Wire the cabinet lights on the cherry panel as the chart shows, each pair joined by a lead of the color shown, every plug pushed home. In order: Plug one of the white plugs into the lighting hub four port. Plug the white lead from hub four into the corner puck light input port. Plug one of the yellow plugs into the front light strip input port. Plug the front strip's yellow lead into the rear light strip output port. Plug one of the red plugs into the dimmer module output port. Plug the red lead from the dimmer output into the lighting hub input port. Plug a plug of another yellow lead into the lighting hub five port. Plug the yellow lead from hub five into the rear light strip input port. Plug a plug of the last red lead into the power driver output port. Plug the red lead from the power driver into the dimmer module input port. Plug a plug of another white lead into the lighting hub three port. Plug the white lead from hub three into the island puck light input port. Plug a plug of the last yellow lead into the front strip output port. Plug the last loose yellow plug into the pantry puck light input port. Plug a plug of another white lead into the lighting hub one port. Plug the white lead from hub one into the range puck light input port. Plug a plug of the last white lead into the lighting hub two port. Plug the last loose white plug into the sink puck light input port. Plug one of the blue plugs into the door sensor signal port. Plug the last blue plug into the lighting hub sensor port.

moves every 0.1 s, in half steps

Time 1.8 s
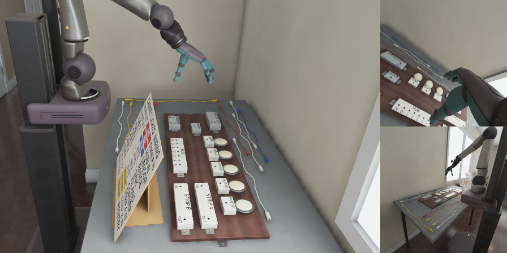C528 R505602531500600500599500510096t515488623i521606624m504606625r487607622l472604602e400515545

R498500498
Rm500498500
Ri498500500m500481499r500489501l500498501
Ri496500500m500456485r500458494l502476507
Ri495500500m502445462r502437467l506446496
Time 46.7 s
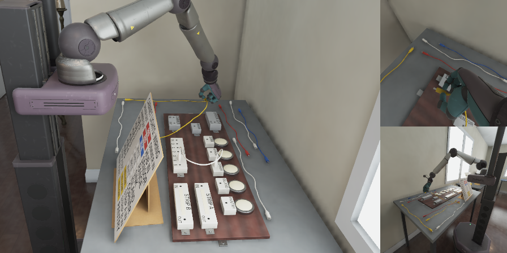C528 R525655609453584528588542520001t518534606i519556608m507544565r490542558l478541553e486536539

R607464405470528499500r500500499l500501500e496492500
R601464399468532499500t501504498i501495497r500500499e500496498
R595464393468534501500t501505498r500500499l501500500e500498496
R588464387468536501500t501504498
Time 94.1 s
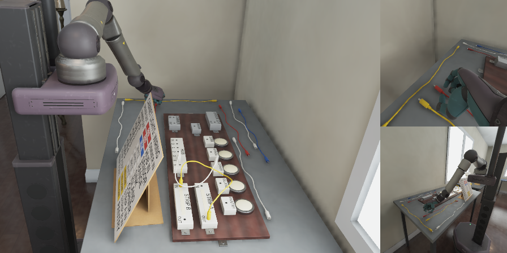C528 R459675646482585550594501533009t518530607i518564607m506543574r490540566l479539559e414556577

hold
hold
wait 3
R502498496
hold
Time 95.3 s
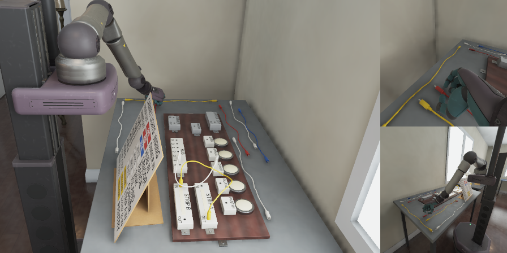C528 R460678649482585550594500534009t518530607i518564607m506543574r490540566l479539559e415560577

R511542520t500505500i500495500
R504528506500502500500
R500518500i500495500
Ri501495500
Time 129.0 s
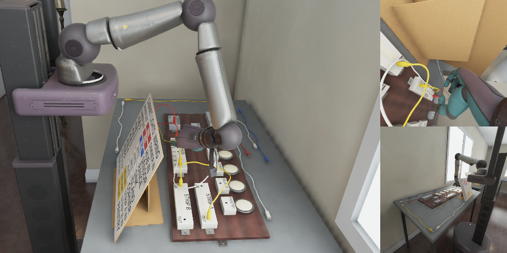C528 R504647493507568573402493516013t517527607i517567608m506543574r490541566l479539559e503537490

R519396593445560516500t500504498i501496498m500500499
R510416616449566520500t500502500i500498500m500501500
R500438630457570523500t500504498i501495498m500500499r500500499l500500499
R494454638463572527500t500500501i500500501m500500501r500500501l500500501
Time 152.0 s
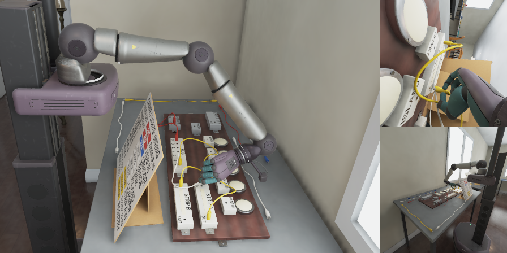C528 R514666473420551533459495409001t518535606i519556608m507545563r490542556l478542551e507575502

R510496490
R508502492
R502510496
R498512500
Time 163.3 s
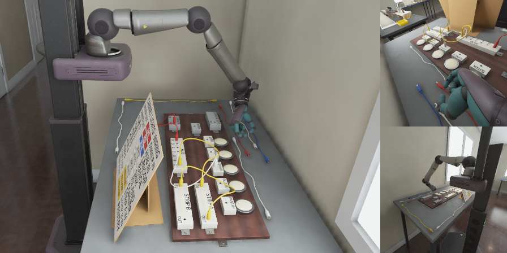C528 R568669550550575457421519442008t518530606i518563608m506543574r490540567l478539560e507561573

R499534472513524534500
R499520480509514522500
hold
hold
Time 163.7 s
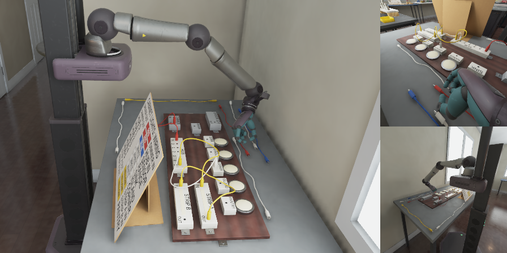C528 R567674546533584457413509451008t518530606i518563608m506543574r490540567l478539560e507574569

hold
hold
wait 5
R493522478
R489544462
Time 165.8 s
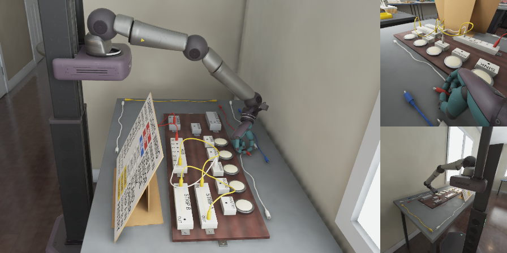C528 R566684541532584457413509452001t518534606i519556608m506543571r490540563l479539557e506584567

R500482502506502490500i501493496m500500497r500500497l500500498
R500460504513506480500m500500497r500500497l500500498
R502428514521518473500t501507497m500500497l500500498
R499406526527534471500m500500497r500501497l500501498
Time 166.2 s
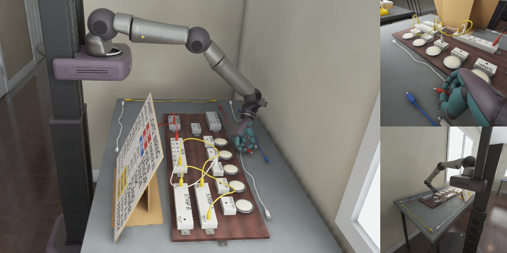C528 R567679542538584460413518455000t517534606i519556608m506543567r490540559l479539554e507573564

R493394538529550469500i501493497m500500497l500501498e497374462
R486390548527564467500i501493496e489378472
R476396553525570465500m500501498r500501499l500501499e481380473
R468404553523574463500l500501499
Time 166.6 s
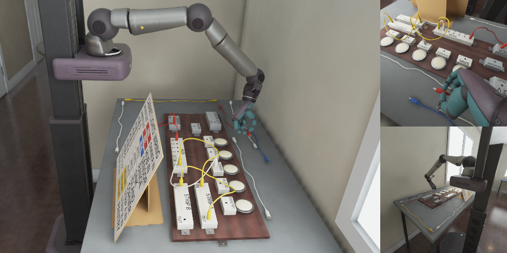C528 R565662549541582461409540488001t517534606i518556608m506544564r490541557l479540552e506552559

R458418551525574461500m500501499r499501499
R454428550529572461500e460394449
R450440550536566457500e450398434
R448448552542560455500r500502499e443404426
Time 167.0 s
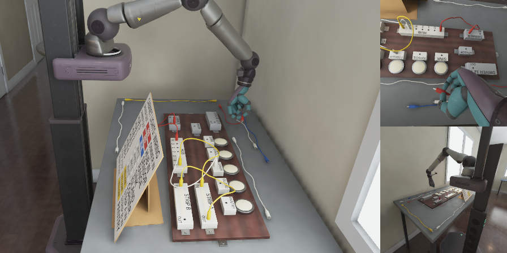C528 R559650557543579456424558530001t517534606i518556608m506545563r490542556l478541551e500533551

R446458554546552452500e437412426
R444466556548544448500
R444478558548534448500
R446488560546526450500
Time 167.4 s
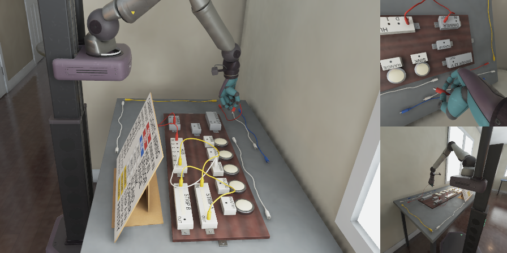C528 R551644566554575462454564562001t517534606i518556608m506545563r490543556l478541551e490519542

R446498560544518452500
R448508562544512454500
R450520562546506456500
R454530562550502456500
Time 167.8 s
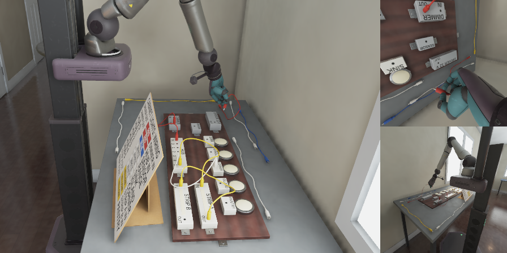C528 R543645577570567475476555580001t517534606i518556608m506545563r490543556l478541551e487512551

R458548559558498458500
R462564553567496462500e559632408
R471570541571498470500e551664368
R479570531569502480500e533672365
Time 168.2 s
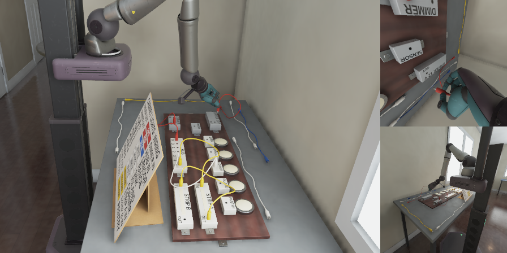C528 R538654587582556496484530594001t517534606i519556608m506545563r490543556l478541551e495529543

R487560522560506488500
R492552514550508494500
R496536506534508497500
Rt501505497i501495497l500501500
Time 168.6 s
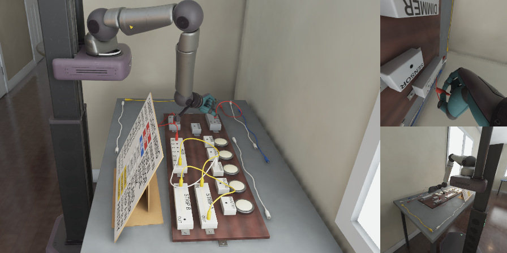C528 R536663590585552509489501599001t517534606i519556608m506545563r490543556l478541551e497550528

Rt501503498i501496498
Rm500500501r500499501l501500501
Rm500500502r500499502
Rl501499502
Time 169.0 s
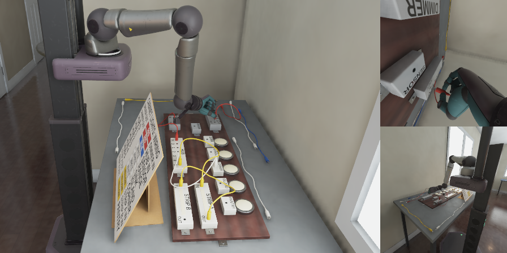C528 R536664590585551509490498599001t518534606i519556608m506545564r490543557l479542552e497553526

hold
hold
hold
hold
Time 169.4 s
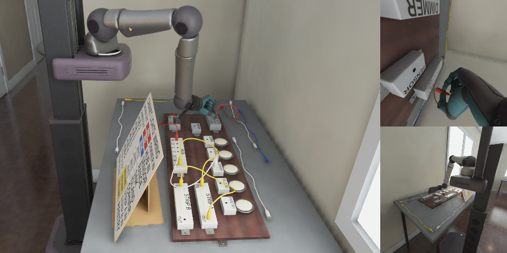C528 R536664590585551509490498599001t518534606i519556608m506545565r490542558l479541553e497553526

hold
hold
R498504498500500498500
R498510498500500496500
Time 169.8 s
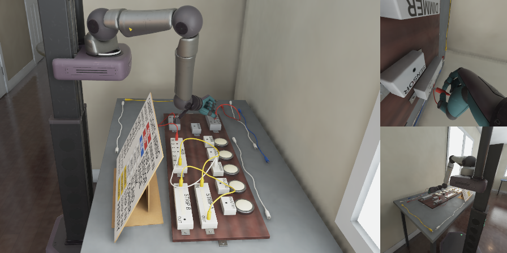C528 R536664590585551509490498599001t518534606i519556608m506545565r490542558l479541553e497553526

R498514496
R498514498
R498510498500500498500
hold
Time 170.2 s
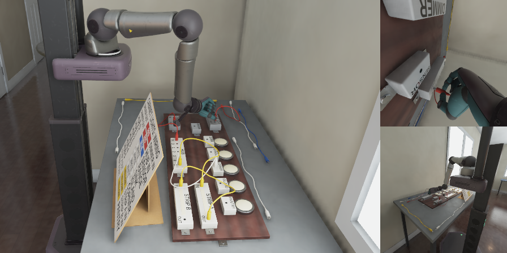C528 R537666590586550510490498599001t518534606i519556608m506545565r490542558l479541553e497556526

hold
Rt500504499m500500501
Rt500505498i501495497m500499500l500500499
Rt500506498i501494497m500500499r500500499
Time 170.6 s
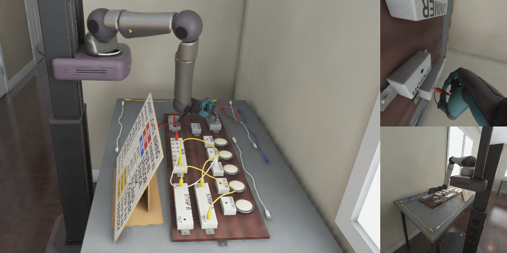C528 R536666590586549510490498599001t517534606i519556608m506544565r490542558l479541553e497556526

R498500502t501511495i502489494
R498502502t502518489i503483488m500501500r499500500
R498504504t503523485i504479484
Ri504478483m500500499r500501499
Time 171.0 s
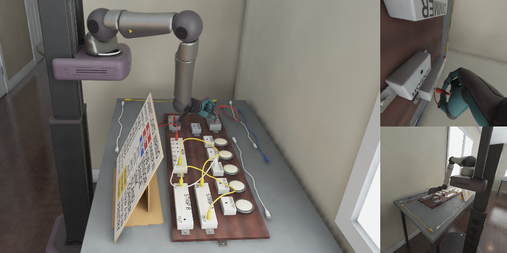C528 R536667590586549510490498599001t517535606i519556608m506545565r489542557l478541552e498556526

R498506500t504523485l500501499
R498506500
R498506500m500500499
R498506500
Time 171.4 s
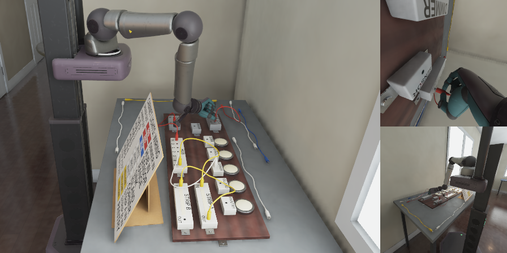C528 R536667590586549509490498599001t517535607i519556608m506545563r490543556l478542551e498557526

hold
hold
R498508500
R496514500
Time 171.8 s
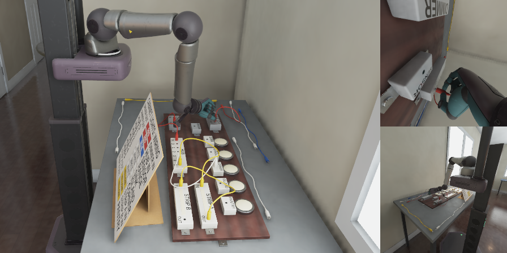C528 R537667590586549510490498599001t517535607i519556608m506545563r490543556l478542551e498557526

R496516500
R494518500
R494518498
hold
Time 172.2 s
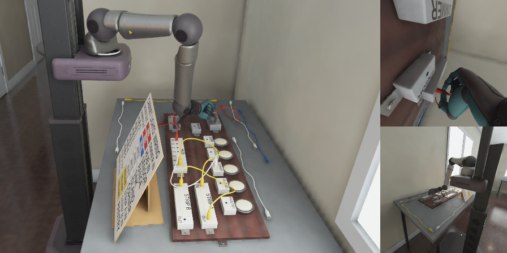C528 R536669590587549510490498599001t515535607i519556608m506545563r490543556l478542551e498559526

hold
hold
R496504500t503513493i502488493
R498500500t501500500i500499500
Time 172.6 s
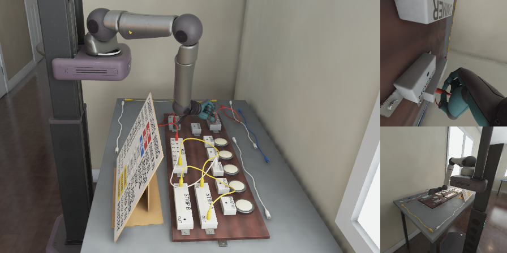C528 R536669590587549510490498599000t515535607i520556608m506545563r490543556l478542551e498559526

R498498500t500497500i499502500
R496496498t500495501i497504500
R480484497500500498500t500490501i499511499m500499503r500499502l500499501
R458474497t501494501i498509499m500499506r500500504l501498505
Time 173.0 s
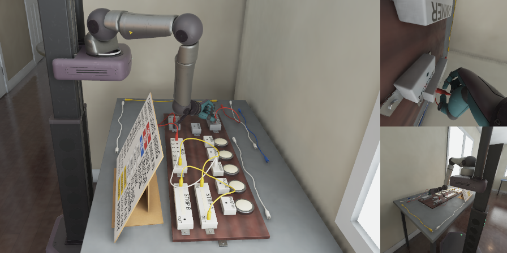C528 R535668590586549510490498599008t515530607i519561608m506545563r490543557l478542551e498558526

R430462494t502497499r500499504l500499503e490470488
R414454491500496500500m500500506l501499505
R426456495494486498500m500500506r500497504l501499504
R448462502488472498500r500498504
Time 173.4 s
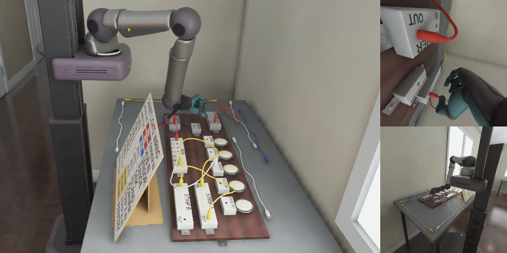C528 R524662589586549511488499599013t517527606i517567608m506544571r490541561l479540557e496553523

R468468513480456495500l500499502
R477468519474442497500r500500502l500500501
R483468523470434497500r500500502l500500501
R489470526466428499500t500502500i500499500e501402588
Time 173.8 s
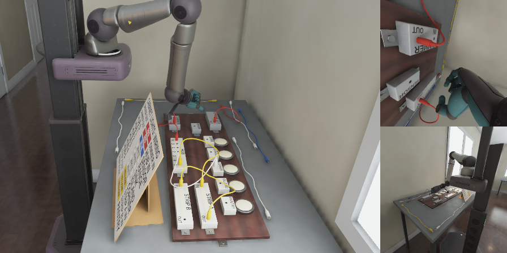C528 R519657592582550529461512591013t517527606i517567608m506544574r490540565l479539559e495540529

R497474530464424499500t501504499i501496499r500501500e502408606
R505480534462422499500t500503500i500497500r500500501e502420622
R509484536460424495500t501505498i501495498m500500499r500500499l500500499e500434626
R513488538462424491500t500500501i500500501m500500501r500500501l501500500
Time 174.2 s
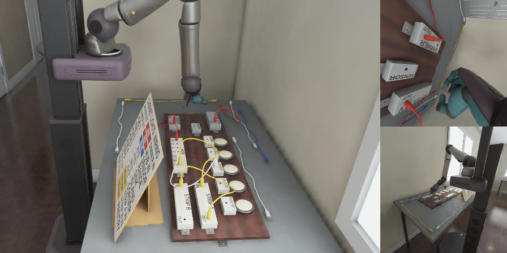C528 R519654598565557550427528563008t518531606i518564607m506544574r490540566l479539559e496527547

R515490543465424485500t500502499i501496499m500500499r500500499l500500499
R516494545467424483500t500498501i500501501m500500501r500500501l500500501
R518496545467424479500
R518496545469422477500t500498501i499502501
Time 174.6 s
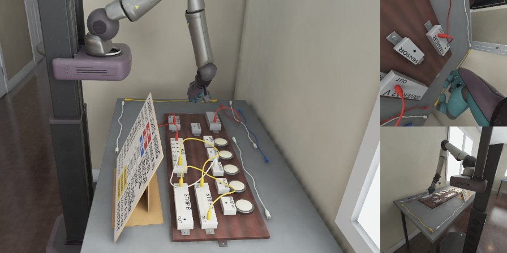C528 R521653606546563563413544520007t518531606i518563607m506543574r490540566l478539560e495522566

R520498545469422475500
R520500545471424475500
R521502543471424473500
R521502543473424471500
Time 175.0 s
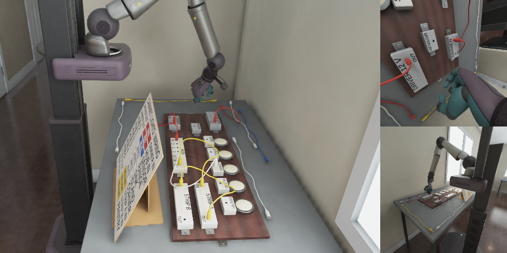C528 R523653613527568568421556475009t518530607i518564608m507543574r490540566l478539560e492521583

R522504543475424469500
R522504543475424469500
R522506543477424467500
R524506545479424465500
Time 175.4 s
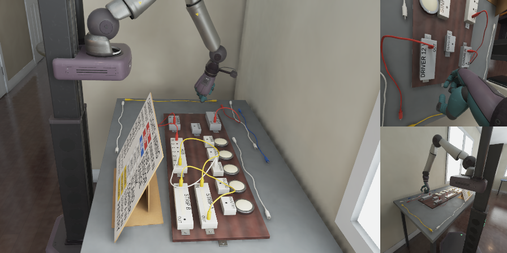C528 R527654620510575566450561438009t518530607i518564608m507544574r490540566l478539560e488522597

R526508545481424463500
R526510545483426463500
R526512545485426461500
R526514545487426462500
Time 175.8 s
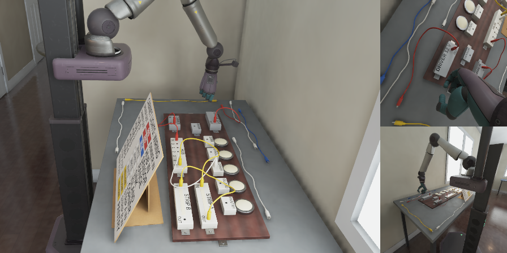C528 R531656628498580560494560420009t518530607i518564608m507544574r490540566l478539560e483524608

R528514545489424460500
R530516545491424458500
R530518547493426458500
R530520547495426458500
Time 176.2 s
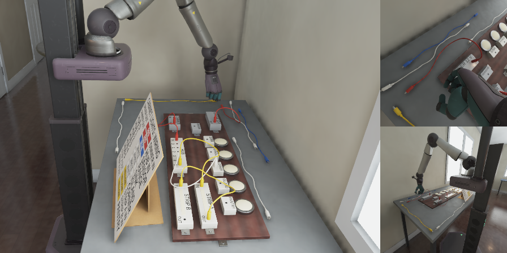C528 R536659635493584553541551424009t518530607i518564608m507544574r490540566l478539560e480527614

R530522547498428456500
R530526545502428454500
R528530545506428452500
R526534543510430452500
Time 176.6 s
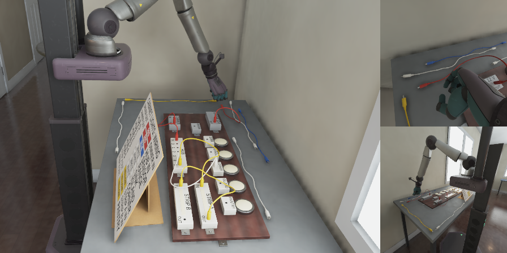C528 R541664643492586550578536449009t518530607i518564608m507544574r490540566l478539560e481532617

R525538539512430452500
R523540535512430454500e543570483
R517538527511434458500e539568483
R511536518509442464500e535568485
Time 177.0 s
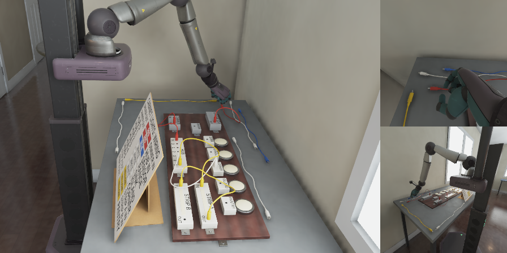C528 R545670649494585552598515486009t518530607i518564608m507544574r490540566l478539560e487542615

R508530512507452470500e529558485
R504526506505462476500
R502516502503476484500
R500508500
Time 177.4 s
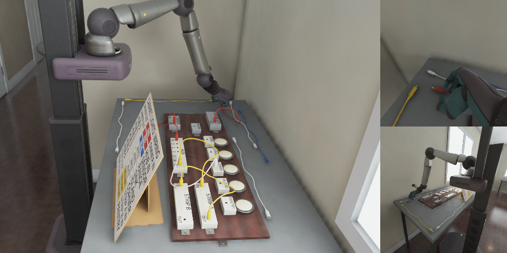C528 R546675651494585552599501510009t518530607i518564608m507544574r490540566l478539560e491550614

hold
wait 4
R498498496
hold
hold
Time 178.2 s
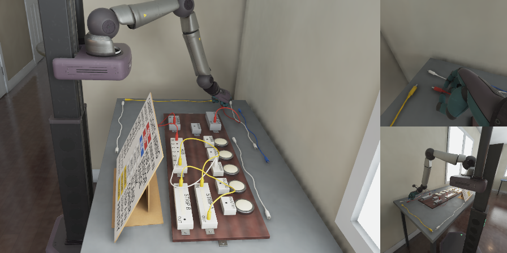C528 R547675651494585552599500512009t518530607i518564608m507544574r490540566l478539560e491551613

hold
R513522516
R527542531
R525550531
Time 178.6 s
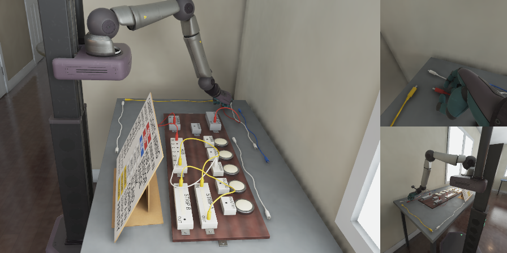C528 R549679654494585552599500512009t518530607i518564608m507544574r490540566l478539560e492554613

R515542519t500505500i501495500
R504528506
R500518500i501495500
Rt500502500i501495500
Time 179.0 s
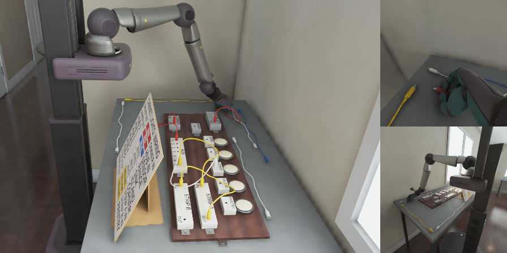C528 R550684656494585553599500512002t518535607i519559608m507543574r490540566l478539560e493561613

Rt499500500i500495500
Rt500499499i500498499l500500499
Rt500503498i500496498m500500498r500500498l500500498
R496502498500500502500t500506497i501493496m500500497r500500497l501500497
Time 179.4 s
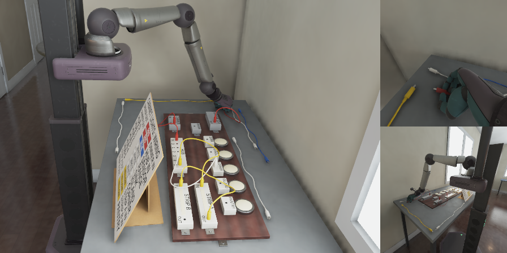C528 R551684656494585553599500512001t518534606i519556608m507544573r490540565l478539559e493562614

Rt500507497m500500497r500500497
Rm500500497r500500497l501501497
Rm500500497r500500497
R496488498496500504500m500500497r500500497l500500498
